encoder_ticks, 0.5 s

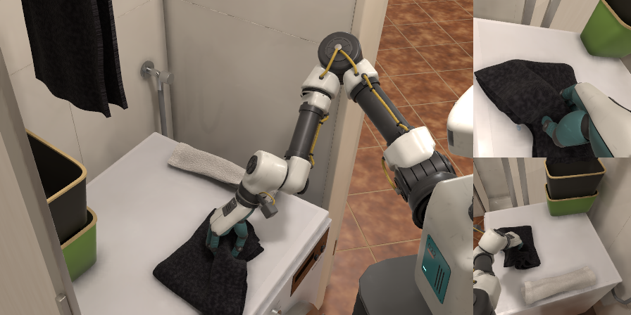R joints -19 116 139 50 -37 84, 422 -263 43, -14 14 -98, 99 1 -14, 12, tips 24 47 120, 20 77 125, 4 72 125, -13 70 122, -28 71 109. Torso joints 247. Camera 585 530 1029, -16 -74 -65, -98 19 1
1831,3365,3630,2612,1626,3009,12,24,47,120,20,77,125,4,72,125,-13,70,122,-28,71,109,247

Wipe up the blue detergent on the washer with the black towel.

1759,3542,3564,2530,1768,3196,0,20,66,109,21,59,121,5,61,122,-13,69,122,-28,72,109,247
